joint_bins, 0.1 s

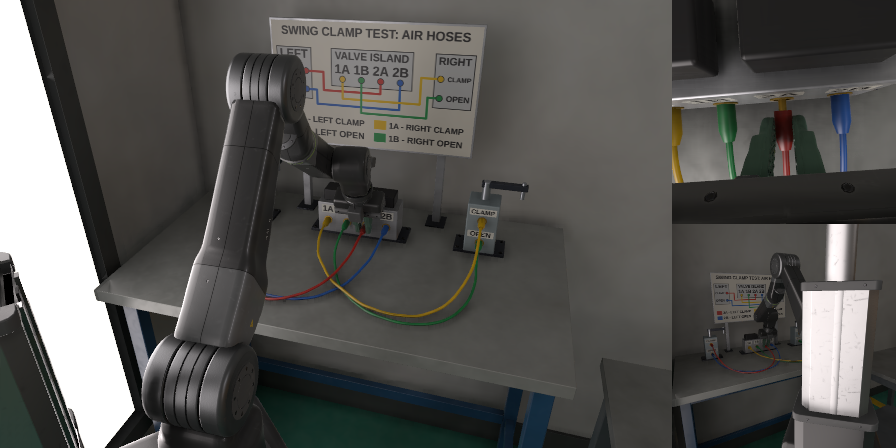R joints -44 50 72 -2 33 4, 586 421 901, 31 28 -91, 67 -74 0, 15. Torso joints 445. Base. Camera -45 -547 1562, 43 76 -49, 86 -50 -2

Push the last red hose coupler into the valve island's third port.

128 130 125 128 130 128 1 128 128 128 128
